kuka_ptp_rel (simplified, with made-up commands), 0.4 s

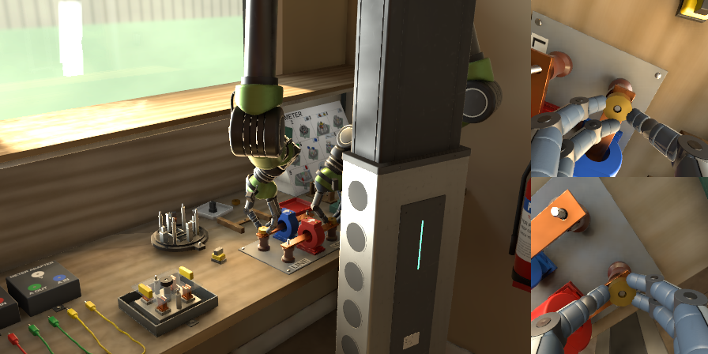R joints -28 -27 98 35 -49 115, 249 -81 72, -1 -4 -100, -26 -96 5, 18, tips 0 -17 144, 12 16 146, -12 19 146. L joints -39 -22 95 -39 -66 -93, 297 115 72, -4 -4 -100, 83 55 -5, 12, tips 0 16 143, 12 -21 147, -12 -6 143. Torso joints 834. Base. Camera -910 766 702, 83 -45 -33, -48 -88 -1

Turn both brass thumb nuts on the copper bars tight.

R: PTP_REL {A1 -4.70, A2 -1.26, A3 0.78, A4 -12.61, A5 10.36, A6 27.42}
R: GRIP(2.6)
R: SET_thumb({thumb_x 0.0, thumb_y -1.0, thumb_z 1.1})
R: SET_index({index_x 0.0, index_y 1.0, index_z 0.6})
L: PTP_REL {A1 -0.06, A2 -0.01, A3 0.02, A4 -0.02, A5 -0.04, A6 0.05}
L: GRIP(0.0)
L: SET_thumb({thumb_x 0.0, thumb_y 1.2, thumb_z 0.7})
L: SET_index({index_x 0.0, index_y 0.8, index_z -1.0})
L: SET_middle({middle_x 0.0, middle_y -1.1, middle_z 0.6})
